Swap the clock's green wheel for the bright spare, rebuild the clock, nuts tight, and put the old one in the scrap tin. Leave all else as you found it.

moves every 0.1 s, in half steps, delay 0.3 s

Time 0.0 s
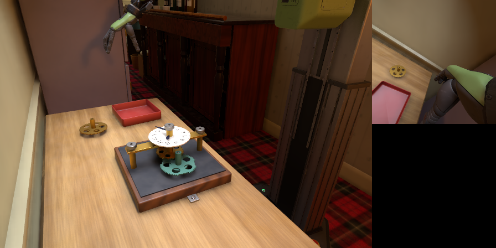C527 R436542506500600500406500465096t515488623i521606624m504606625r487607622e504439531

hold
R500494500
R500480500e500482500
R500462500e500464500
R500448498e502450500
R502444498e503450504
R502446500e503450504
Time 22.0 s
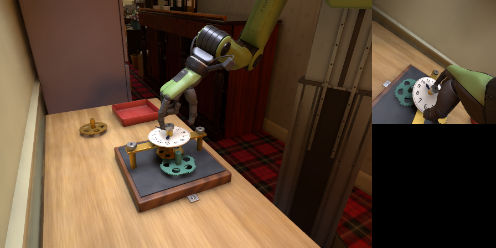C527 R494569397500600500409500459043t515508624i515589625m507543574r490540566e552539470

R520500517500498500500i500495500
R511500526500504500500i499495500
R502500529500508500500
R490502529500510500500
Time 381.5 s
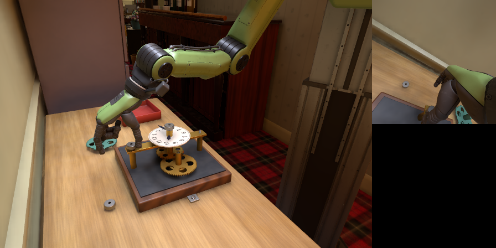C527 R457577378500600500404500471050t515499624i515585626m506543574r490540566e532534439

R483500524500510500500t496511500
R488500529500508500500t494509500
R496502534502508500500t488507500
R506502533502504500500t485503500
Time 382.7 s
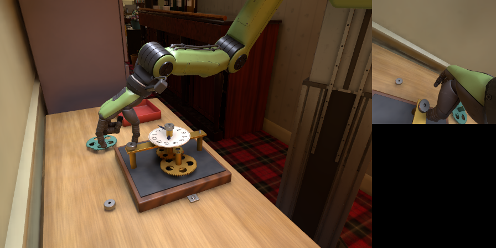C527 R457577385500600500402500478040t510509624i515585626m506543574r490540566e532534444

Rt503502500
Rt501502500
hold
R502500500502496500500t500502500i500496500
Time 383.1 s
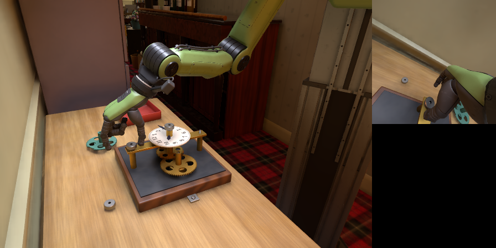C527 R460577382500600500404500473043t514507625i515585626m506543574r490540566e534535444

R506500499508486503500t500510500i500489500
R510502499515474506500i500489500
R516502500521464509500t500510500i500494500
R518502500523458511500t500498500i500498500
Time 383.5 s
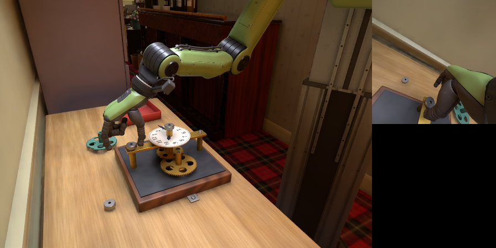C527 R461577382500600501404500471040t515509625i515583626m506543574r490540566e534535444

R518502500521460511500t500502499i500494499m500500499
R514502500517466510500t501507499i501488498m500500497r500500498
R510502499509478507500t500505500i500497500m500500501r500500501
R504502499504492502500t500501500i500502500m500500501r500500501
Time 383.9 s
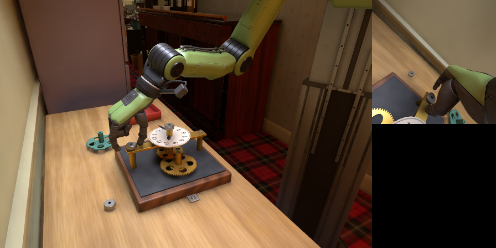C527 R463578383491599514415500448028t515516625i515575626m506543574r490540566e537536444

Rt499501500
hold
Rt500504500i500497500
Rt500505500
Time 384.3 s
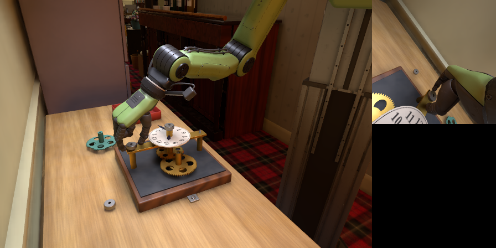C527 R465578383485597519422500437021t515521624i516571625m506543574r490540566e539537445

hold
Rt500504500i499497500
Rt500504500i499497500
Ri499497500
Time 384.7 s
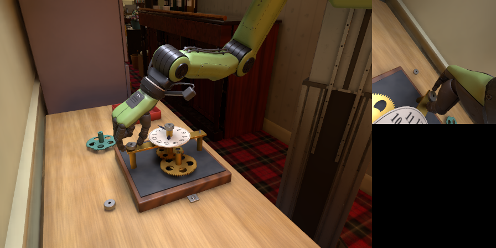C527 R465578383485597519422500437016t515525624i516569625m506543574r490540566e538537445

Rt500504500i500496500
Rt500499500i500496500
Ri500498500
Rt501514496i502487496m500500499r500500498
Rt503529490i505474490m500500497r500500497
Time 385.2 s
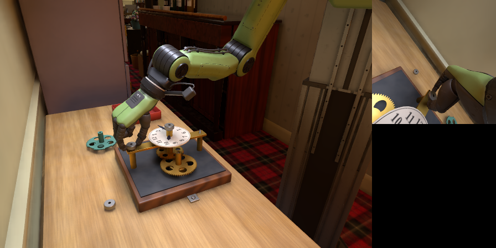C527 R465578383485597519422500437011t515528625i515566625m506543574r490540566e538537445

Rt505538482i507465482
Rt505537483m500500497r500500497
R500498498494508497500i504465482m500500497r500500497
R498498500491520493500m500500497
R498498504485530490500i506466483m500500497r500500497
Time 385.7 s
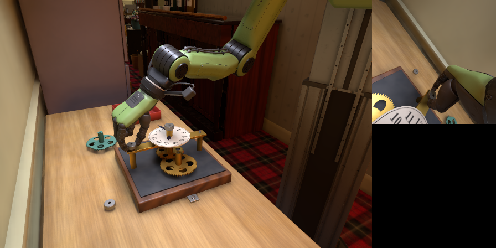C527 R465578383485597518422500438007t515531624i518563625m506543571r490540564e538537445

R496498503481536490500t508537483m500500497
R497498506477542489500m500500497r500501497
R497498508473544489500
R497498508471546490500t511537482m500500497r500501498
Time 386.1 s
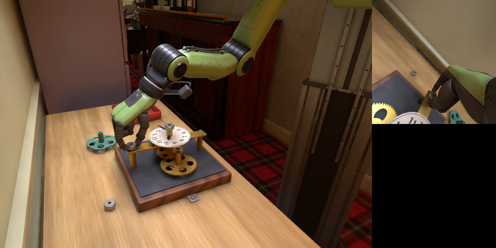C527 R465578383493599512414500450007t512531624i516563625m506543568r490540560e538537445

R499498508471544492500
R499500508470538494500t513537482m500501498r500501498
R499500508472534496500
R501500508476526499500
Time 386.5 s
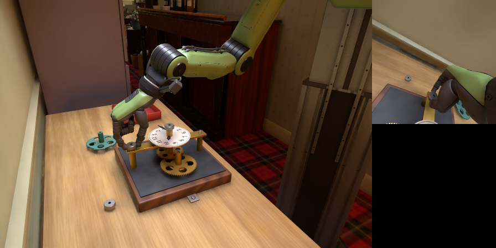C527 R465578383501600494402500479007t510531624i517563625m506543564r490541557e537537447

R499500508482520500500t515536483m500501500r499501500
hold
R499500506496504499500
Rt517536483
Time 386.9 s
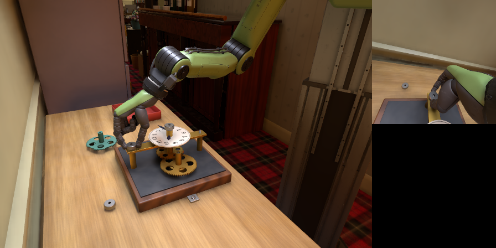C527 R465578383500597475400500500007t509532623i517563625m506544563r490542556e539537451

hold
Rt514528489i503473489
Rt505510497i500490497
Rt500499500i500501500
Rt500498500i500502500
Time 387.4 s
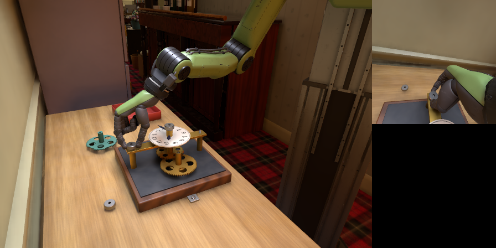C527 R465578383499596472400500503008t509532623i517564625m506545563r489543556e539537452

Rt500497500i500503500
Rt500496500i500503500
Rt503491501i499507500m500499505r500498504
Rt506490501i499505500m500500506r501498506
R500500500500500500500t508491501i499502500m500500506r501497507
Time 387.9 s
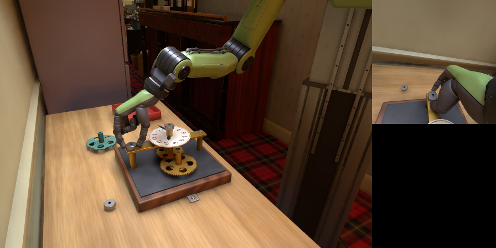C527 R465578384499596472400500503012t508529623i517567626m506545563r489543556e539537452

Rt507494501i499499500m500500506r501499506
R500500498502498500500t502500500m500499505r500500504
R498498498510490499500t499503500m500499504
R499498494520480501500m500500502
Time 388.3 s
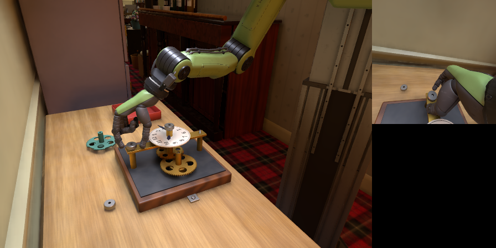C527 R465578384499596473400500503024t515519624i516572626m506545569r490540563e539537452

R499498492528468502500m500500501
R501498494534460504500
R501498494533454506500
R503500494533450508500
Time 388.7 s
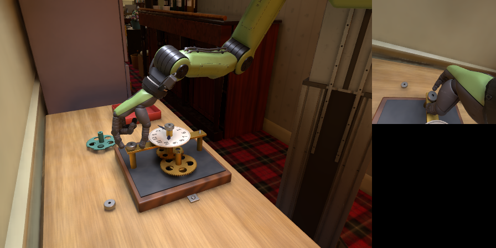C527 R465578384501598482400500494021t515521624i515572626m506544574r490540565e538537450

R503500494531450512500
R503500494527452513500
R505500495521460513500
R504502497517468510500
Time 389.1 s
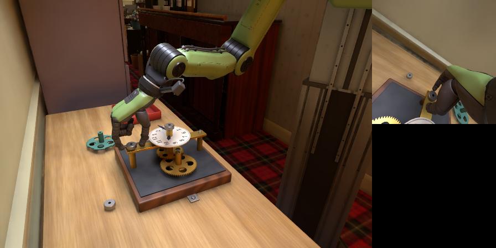C527 R465578383498600506408500461021t515522624i515572626m506543574r490540566e537537446

R502500498509480507500
hold
hold
Rt500504500i500495500
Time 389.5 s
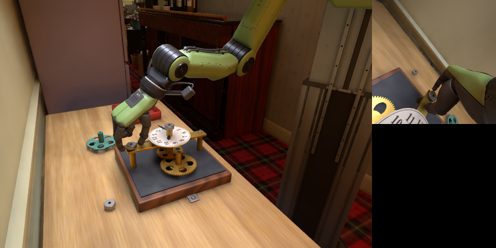C527 R465578383486597518421500438021t515522624i515572626m506543574r490540566e538537445

Ri500494500
Rt500504500i500494500
R500500500t500504500i500494500
Rt500504500i500494500
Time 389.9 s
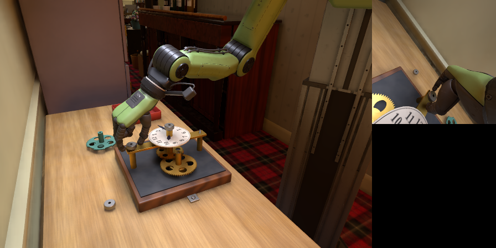C527 R465578383485597518422500437018t515523624i515569626m506543574r490540566e539537445

Rt500504500i500498499
Rt499500500i500496499
Rt501514496i503483494m500500499r500500499
Rt502528489i505469487m500500497r500500497
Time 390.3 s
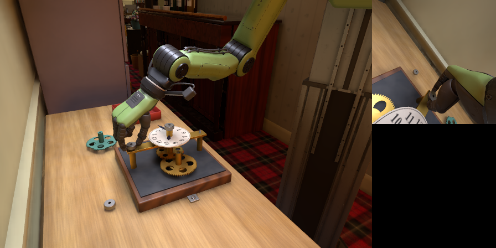C527 R465578383485597518422500437012t515527625i515565626m506543574r490540566e539537445

Rt504537483i508461480
R502500500500502500500m500500497r500500497
R502500500497508496500m500500497r500500497
R500498500491518493500i508462480m500500497
R498498502485530490500m500500497r500500497
R498498504481536490500
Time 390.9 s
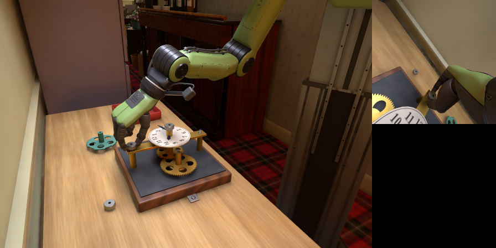C527 R465578383485597518422500438008t516530624i515563625m506544571r490540563e539537445

R497498506477542489500m500500497r500501497
R497498506475544489500
R499498508473544491500t509535483m500500497r500501498
R499500510471544492500
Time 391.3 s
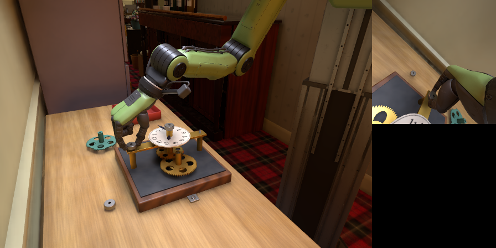C527 R465578383494599510412500453008t513530624i515562625m507544568r490540559e538537445

R501500510470540494500t513536483m500501498r500501499
R503500510472534496500
R503500510476526499500t516536484m500501498r500501499
R503500508482518500500
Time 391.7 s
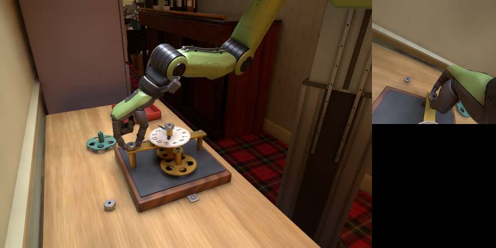C527 R464578383501600491402500482007t508530623i516561625m507544565r490542557e537537447

R503500508490510499500t519535484i506464481
hold
Rt520535483
hold
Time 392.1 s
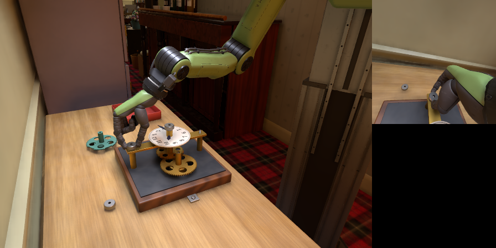C527 R464578383499597474400500501007t506531622i517561625m507545563r490543556e539537451

Rt516527490i503471487
Rt506509498i501489497
Rt499499500i499500500
Rt499498500i499502500
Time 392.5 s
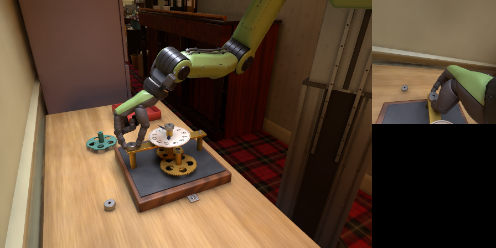C527 R464578383499596472400500503007t506532622i517562626m507545562r490543556e539537452

Rt500496500i499503499
Rt500496500i500503499
R500500502500500500500t504489501i499510499m500499505r500498504
R500500500t507489501i498510499m500498507r500497506
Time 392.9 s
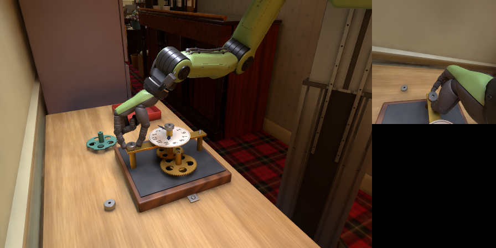C527 R464578384499596473400500503010t506530623i517565626m507545562r490543556e539537452

Rt510489502i498507500m500499508r500498508
Rt508495501i499501500m500500506
Rt503500500m500500505r500500504
Rt500503500
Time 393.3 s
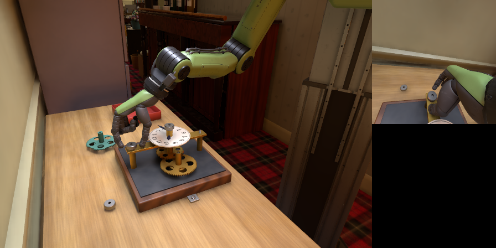C527 R464578384499596473400500503024t511520623i516575625m507543568r490540560e539537452

Rr500500502
hold
hold
R500488498
R499478494502500500500
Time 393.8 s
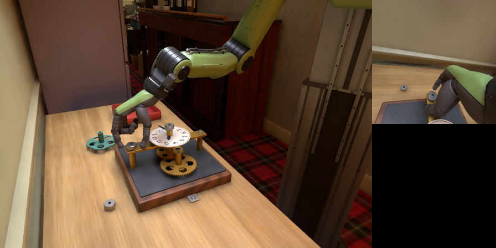C527 R465578384499596473400500503025t516519624i516574625m507543574r490540566e539537452

R494482483504496501500
R491496473508488499500
R487512462510482499500
R484522454512476502500
R483530447514472502500
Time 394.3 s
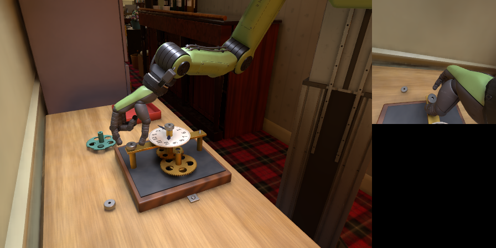C527 R464575383499596474400500502025t516519624i516574625m507543574r490540566e538537451

R481532445514468502500
R481536445514468504500
R483540445514468504500
R483544447513468506500
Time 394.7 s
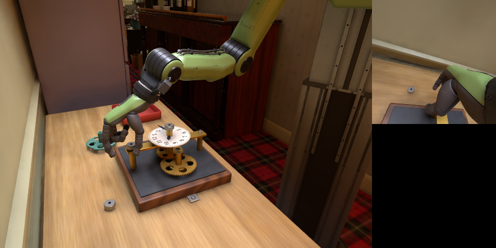C527 R461579374503598482401500486025t516519624i516574625m507543574r490540566e536536440

R484546452511470505500
R487542462509476505500
R492534471507480505500
R494524481506486503500
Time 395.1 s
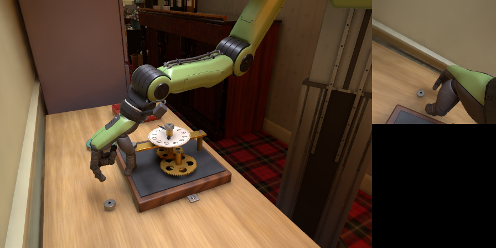C527 R457587363503600493407500464025t516519624i516574625m507543574r490540566e532532426

R498514488502492502500
R499506494
R500502500500500500500
hold
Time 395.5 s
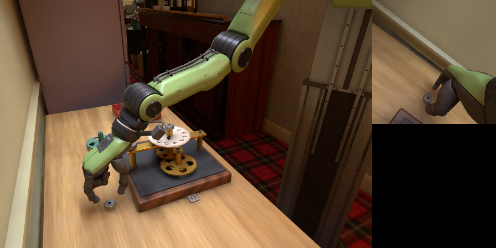C527 R455595357501600500413500450025t516519624i516574625m507543574r490540566e528527417

hold
R500500500
hold
R500504500
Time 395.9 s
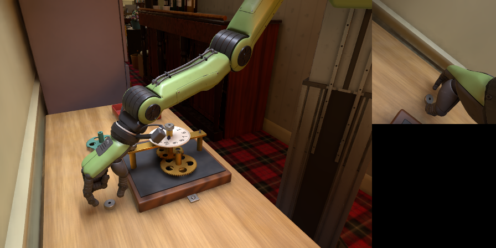C527 R455596356500600500414500449025t516519624i516574625m507543574r490540566e528527416

R502510502
R502516502
R502520502500498500500
R500516500
R500514500
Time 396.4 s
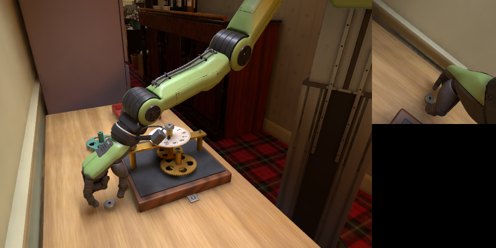C527 R455597356500600500414500449025t516519624i516574625m507543574r490540566e528526416

R500510500
hold
Ri499500500
hold
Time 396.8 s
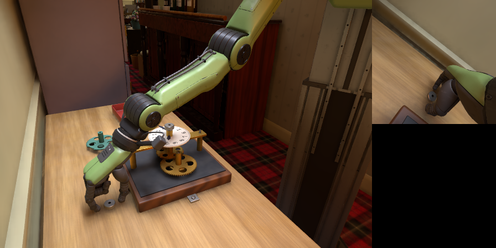C527 R455600356500600500414500449025t516519624i516574625m507543574r490540566e527525415

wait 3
R500502502
hold
hold
R500500502
hold
R500500502
hold
Ri500499500
hold
Rt499504500i500496500
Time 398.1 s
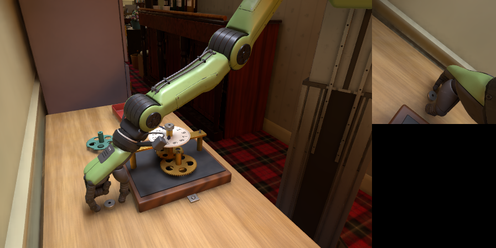C527 R455601357500600500414500449025t516519624i515574625m507543574r490540566e527525415

Rt499505500i500495500
Ri500495500
Rt500504500i500495500
Rt500504500i500495500
Rt500504500i500494500
Rt500504500i500494500
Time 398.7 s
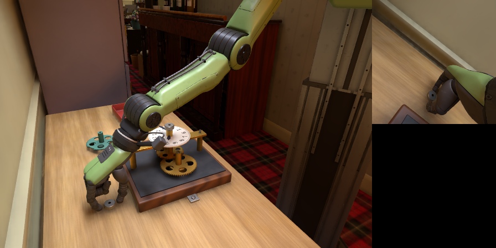C527 R455601357500600500414500449018t515524624i515570625m507543574r490540566e527525415

Rt500504500i501494500
Rt500504500i501493500
Rt501503499i501495498
Rt501509498i502490497m500500498r500500498
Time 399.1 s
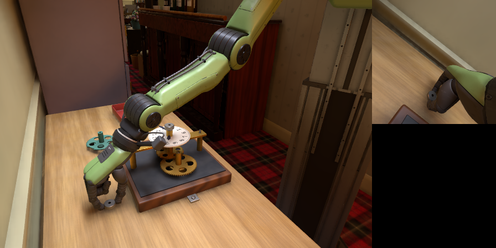C527 R455600357500600500414500449012t515528624i515565626m507543574r490540566e527525415

Rt501515496i502486495m500500497r500500497
Rt501515496
Rt501515495i502485495m500500497r500500497
R500498500m500500497r500500497
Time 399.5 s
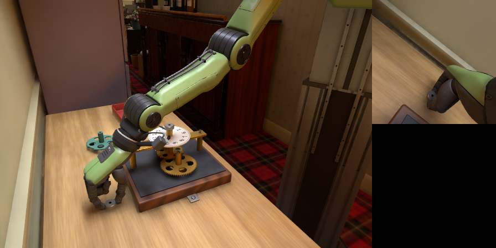C527 R455601357500600500414500449010t515528625i516563625m507543573r490540565e527525415

R500492500m500500497
R500480500500502500500m500500497r500500497
R500468500
R502460502500502500500t501514496m500500497r500501497
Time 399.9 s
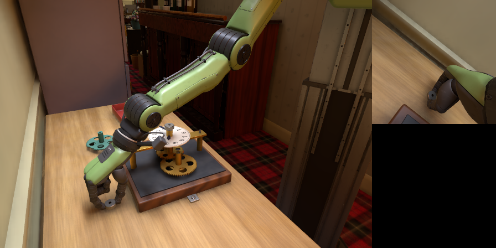C527 R455600357500600500414500449009t515529624i515563625m507544569r490540561e527525415

R507454505500502500500
R515450512500504500500m500500497r500501498
R525446523500504500500
R536444533500506500500
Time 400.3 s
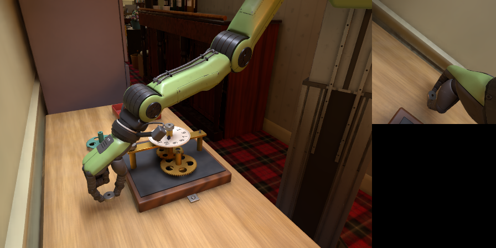C527 R455594357500600500414500450009t515529624i515563625m507544566r490541558e528527418

R545438540500506500500m499501499r500501499
R551432543500506500500
R554428547500508500500
R558428552500508500500
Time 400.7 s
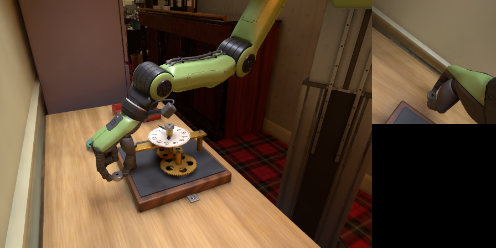C527 R461583362500600500412500453009t515529624i515563625m507544564r490541557e533533426

R565438557500508498500
R573452562500508498500
R578470568
R579486573502504500500
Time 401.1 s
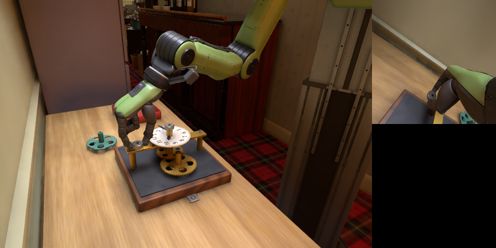C527 R473568373499600499409499457010t515529624i515563625m506545563r490542556e540538438

R581498573
R582504571500500498500
R580516569500496498500
R575528564500492500500
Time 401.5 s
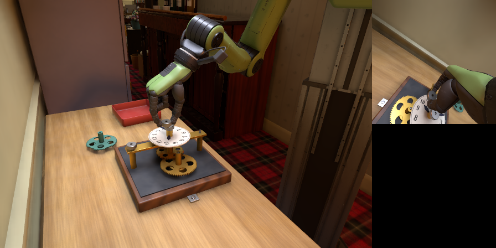C527 R488562387499600500408499461010t515529624i515563625m506545563r490542556e547540454

R560538552500490500500
R544544538500490500500
R526542521500490498500
R511536507
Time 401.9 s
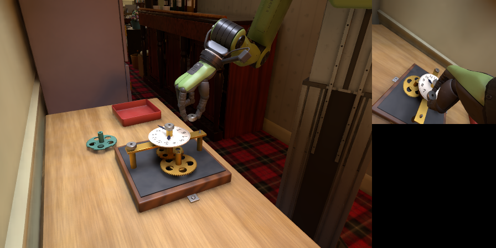C527 R504566402500600499409499458010t515529624i515563625m506545563r490542556e559538474

R504520501500496500500
hold
hold
hold
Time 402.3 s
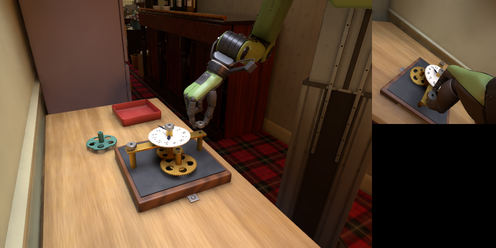C527 R509574406500600499412500453010t515529624i515563625m506545563r490542556e565535483

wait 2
R500498498
R500498498
hold
R500500498
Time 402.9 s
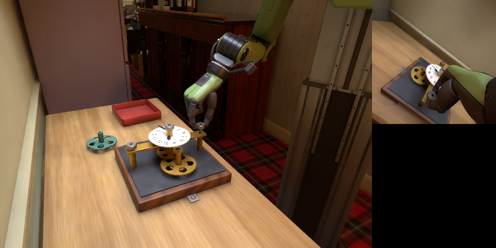C527 R509574406500600500412500452010t515529624i515563625m506545563r490542556e566534483

hold
hold
R500504502500502500500
R498506502498502500500
R498508502
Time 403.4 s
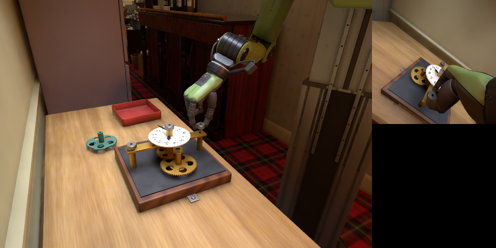C527 R509574405500600499412500452010t515529624i515563625m506545563r490542556e566535482

R500508500
R500510500
R500510500500498500500
hold
